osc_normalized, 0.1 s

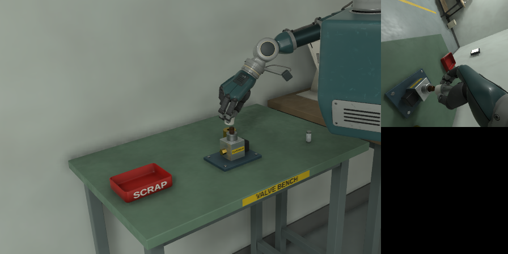R 470 -229 144, 37 -5 -93, 15 99 0, 23, tips 15 29 123, 24 66 125, 6 66 125, -10 42 57, -22 41 51. Base. Camera -107 854 604, 52 -77 -37, -84 -54 -6

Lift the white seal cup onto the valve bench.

[0.141, 0.000, -0.023, 0.004, 0.032, 0.014, 0.84, 0.000, 0.000, 0.000, 0.000, 0.000, 0.000, 0.000, 0.000, 0.000, 0.000, 0.000, 0.000, 0.000, 0.000, 0.000, 0.000, 0.000, 0.000]
